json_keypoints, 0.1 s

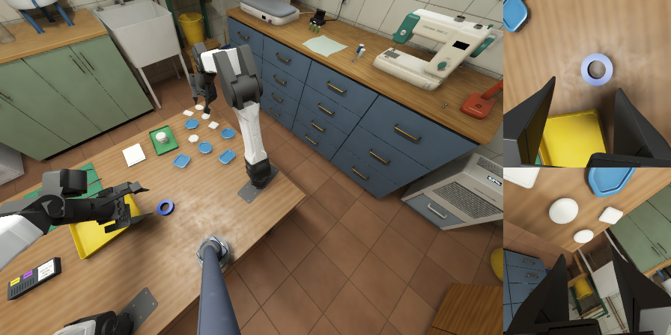R 508 -406 954, 58 3 -81, 42 85 32, 56. L 256 35 966, 6 -43 -90, -81 50 -29, 75. Camera -116 -51 1489, 33 -38 -86, -75 -66 0
{"right": {"points": [438.4, -408.9, 1051.2, 492.4, -438.2, 941.4, 523.9, -373.6, 965.9]}, "left": {"points": [249.1, 86.5, 1073.7, 217.8, 58.7, 951.6, 295.1, 11.1, 979.6]}}

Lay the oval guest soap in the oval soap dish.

{"right": {"points": [453.7, -415.6, 1046.1, 514.5, -446.1, 940.1, 537.7, -376.6, 960.7]}}
